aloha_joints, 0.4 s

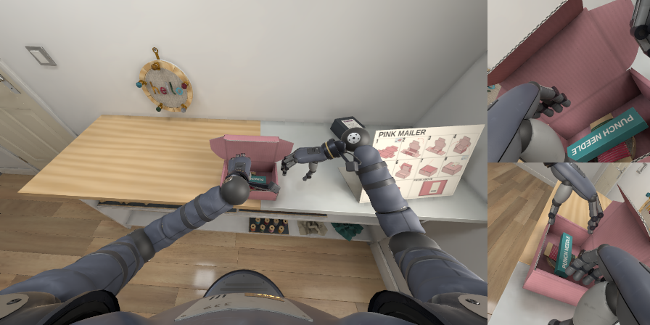R joints 28 35 -16 97 84 -90 -47, 486 -194 130, -8 18 -98, 23 96 16, 64, tips 15 7 124, 21 86 125, 4 86 125, -13 86 122, -27 88 109. L joints 29 14 -58 117 -14 -89 56, 497 -5 124, 32 -3 -95, -94 6 -33, 84, tips 14 3 125, 21 -97 126, 4 -97 126, -13 -97 122, -27 -97 106. Torso joints 725. Base. Head 0 50. Camera 127 -1 632, 64 0 -77, 0 -100 0
[0.502, 0.236, -1.016, 2.046, -0.252, -1.547, 0.969, 0.88, 0.014, 0.003, 0.125, 0.021, -0.097, 0.126, 0.004, -0.097, 0.126, -0.013, -0.097, 0.122, -0.027, -0.097, 0.106, 0.483, 0.619, -0.273, 1.697, 1.468, -1.571, -0.828, 0.66, 0.015, 0.007, 0.124, 0.021, 0.086, 0.125, 0.004, 0.086, 0.125, -0.013, 0.086, 0.122, -0.027, 0.088, 0.109, 0.725, 0.000, 0.000, 0.000, 0.001, 0.873]

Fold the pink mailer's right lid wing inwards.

[0.502, 0.236, -1.017, 2.046, -0.253, -1.548, 0.969, 0.88, 0.015, 0.002, 0.125, 0.021, -0.097, 0.126, 0.004, -0.097, 0.126, -0.013, -0.097, 0.122, -0.027, -0.097, 0.106, 0.393, 0.642, -0.131, 1.671, 1.549, -1.493, -0.696, 0.66, 0.015, 0.007, 0.124, 0.021, 0.086, 0.125, 0.004, 0.086, 0.125, -0.013, 0.087, 0.122, -0.027, 0.088, 0.109, 0.725, 0.000, 0.000, 0.000, 0.003, 0.872]
